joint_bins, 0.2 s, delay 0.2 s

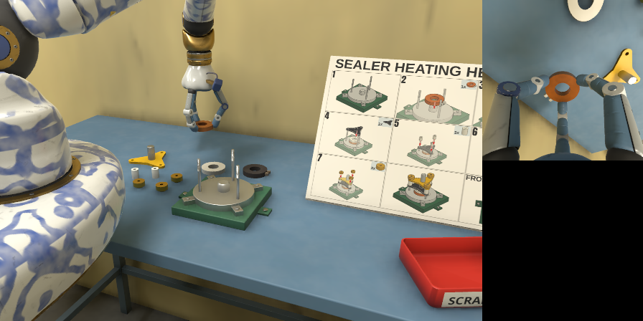R joints 27 66 52 78 -54 62 -80, 619 22 77, 0 0 -100, -40 92 0, 48, tips 0 -32 146, 28 16 147, -29 16 146. Torso joints 583. Base. Camera -280 -458 404, 85 35 -39, 38 -92 0

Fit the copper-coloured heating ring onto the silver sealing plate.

142 112 125 155 134 117 164 61 128 128 128 128 128 128 128 128 128 128 128 128 128
